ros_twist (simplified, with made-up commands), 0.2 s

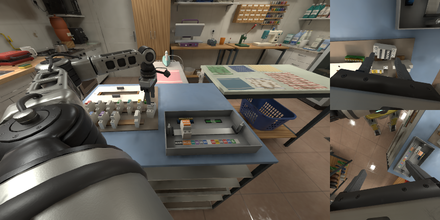R 279 -42 443, 0 0 -100, 0 100 0, 110. L 365 473 110, 0 0 -100, -81 -58 0, 57. Base. Head 48 39. Camera 97 64 426, 52 58 -63, 74 -67 0

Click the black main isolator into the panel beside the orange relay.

right_twist: {linear: {x: 0.000, y: 0.000, z: 0.000}, angular: {x: 0.00, y: 0.00, z: 0.00}}
right_gripper: {position: 0.110}
left_twist: {linear: {x: -0.003, y: 0.007, z: -0.014}, angular: {x: -0.01, y: 0.00, z: 0.25}}
left_gripper: {position: 0.057}
cmd_vel: {linear: {x: 0.000, y: 0.000}, angular: {z: 0.00}}
head: {pan: 0.00, tilt: 0.00}
